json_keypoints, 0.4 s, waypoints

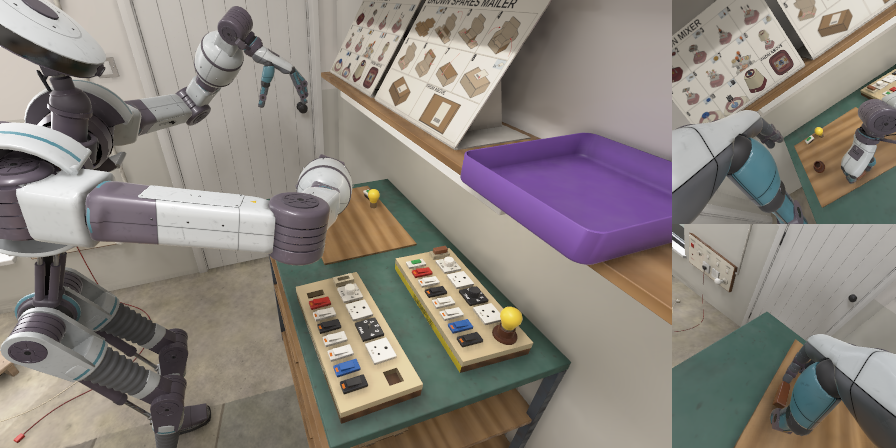R 654 181 38, 0 0 -100, -12 99 0, 28, tips 21 24 153, 22 92 155, 9 54 93. L 610 330 412, 0 0 -100, -100 0 0, 119, tips 22 14 152, 30 -130 154, 6 -130 154. Base. Camera 431 -898 727, 23 80 -55, 96 -29 -2
{"right": {"points": [654.0, 181.2, 157.7, 657.3, 157.4, 37.6, 651.3, 205.4, 37.7], "thumb": [21.0, 24.2, 153.4], "index": [21.7, 91.8, 155.1], "middle": [8.8, 54.2, 92.9]}, "left": {"points": [609.9, 330.4, 532.1, 540.5, 330.1, 412.1, 679.5, 330.0, 412.1], "thumb": [21.5, 13.7, 151.9], "index": [29.9, -129.6, 153.6], "middle": [5.8, -130.1, 154.5]}, "base": [0.0, 0.0, 0.000]}

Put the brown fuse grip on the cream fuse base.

{"right": {"points": [653.7, 181.3, 157.6, 655.9, 167.9, 37.5, 652.4, 195.2, 37.6], "thumb": [22.3, 35.3, 151.6], "index": [24.2, 75.3, 152.8], "middle": [8.8, 54.2, 91.4]}, "left": {"points": [609.8, 330.5, 532.1, 540.3, 330.2, 412.1, 679.3, 330.0, 412.1]}}
